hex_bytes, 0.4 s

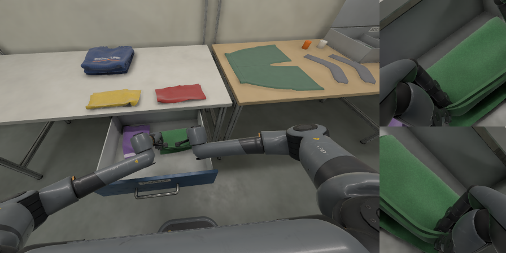R 12 680 420, 9 99 -5, -18 7 98, 0, tips 13 36 123, 24 49 124, 6 56 126, -13 48 121. L -156 683 393, 13 99 -6, 5 -6 -100, 0, tips 14 -37 123, 24 -50 125, 6 -51 126, -13 -47 121. Base. Head -5 52. Camera 1366, 0 79 62, 100 0 0

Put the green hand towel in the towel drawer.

80D7C07E6800800800B4B7C2537924835A438A780099885F7DB92F80F8008427EF800800800B6B7B8AC492C8335BC8AC8006328667F4708801800800800800800
